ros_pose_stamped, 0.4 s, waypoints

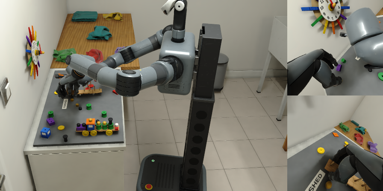R 653 0 55, 12 7 -99, 34 -94 -2, 32, tips 17 22 123, 26 70 125, 6 70 124, -15 70 121. L 561 217 189, 0 0 -100, -100 2 0, 36, tips 17 -21 124, 26 -73 125, 6 -73 124, -15 -74 121. Base. Camera 28 1480 1073, 10 -83 -55, -99 -14 3
right_pose: {position: {x: 0.6529, y: -0.0001, z: 0.0547}, orientation: {x: -0.983, y: -0.169, z: -0.063, w: 0.023}}
right_gripper: {position: 0.0320}
right_thumb: {thumb_x: 0.0171, thumb_y: 0.0215, thumb_z: 0.1234}
right_index: {index_x: 0.0256, index_y: 0.0699, index_z: 0.1245}
right_middle: {middle_x: 0.0056, middle_y: 0.0700, middle_z: 0.1242}
right_ring: {ring_x: -0.0146, ring_y: 0.0697, ring_z: 0.1214}
left_pose: {position: {x: 0.5613, y: 0.2167, z: 0.1887}, orientation: {x: -0.701, y: 0.713, z: 0.002, w: 0.000}}
left_gripper: {position: 0.0358}
left_thumb: {thumb_x: 0.0168, thumb_y: -0.0208, thumb_z: 0.1235}
left_index: {index_x: 0.0259, index_y: -0.0730, index_z: 0.1246}
left_middle: {middle_x: 0.0056, middle_y: -0.0731, middle_z: 0.1245}
left_ring: {ring_x: -0.0150, ring_y: -0.0735, ring_z: 0.1207}
base: {forward: 0.0000, left: 0.0000, turn_left: 0.000}

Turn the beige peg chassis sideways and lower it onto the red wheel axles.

right_pose: {position: {x: 0.6348, y: -0.0074, z: 0.1194}, orientation: {x: -0.932, y: -0.327, z: -0.011, w: 0.154}}
right_gripper: {position: 0.0174}
right_thumb: {thumb_x: 0.0190, thumb_y: 0.0421, thumb_z: 0.1179}
right_index: {index_x: 0.0246, index_y: 0.0582, index_z: 0.1216}
right_middle: {middle_x: 0.0056, middle_y: 0.0634, middle_z: 0.1222}
right_ring: {ring_x: -0.0146, ring_y: 0.0662, ring_z: 0.1206}
left_pose: {position: {x: 0.5508, y: 0.1309, z: 0.2007}, orientation: {x: -0.514, y: 0.857, z: -0.037, w: 0.023}}
left_gripper: {position: 0.0354}
left_thumb: {thumb_x: 0.0169, thumb_y: -0.0209, thumb_z: 0.1236}
left_index: {index_x: 0.0259, index_y: -0.0737, index_z: 0.1248}
left_middle: {middle_x: 0.0056, middle_y: -0.0732, middle_z: 0.1244}
left_ring: {ring_x: -0.0154, ring_y: -0.0737, ring_z: 0.1205}
